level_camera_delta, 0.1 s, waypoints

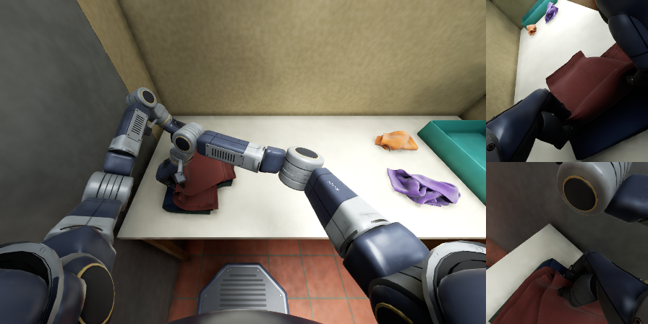R -236 523 300, 9 100 0, -99 9 -9, 4, tips 15 30 125, 21 49 125, 3 50 127, -13 49 122, -28 49 109. L -252 523 483, -16 99 -1, -98 -16 -8, 3, tips 17 -31 124, 21 -49 125, 3 -49 126, -13 -48 122, -28 -49 109. Base. Head 0 52. Camera 620, 0 79 62, 100 0 0

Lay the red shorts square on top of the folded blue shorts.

R493500498500500501496t505544479i497477488m502486492r500498499l500500500 L493500499499500500498t503460480i497522488m502513493r501500500l500500500 B500500500 E497501
